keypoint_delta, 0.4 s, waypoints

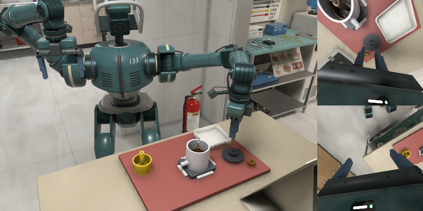R -322 338 827, 0 100 0, 100 0 9, 110. L 247 510 729, -1 100 0, 45 1 89, 28. Base. Camera 642, 0 49 87, 100 1 0

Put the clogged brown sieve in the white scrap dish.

R500500500 L421464472500500501500500501 B500500500
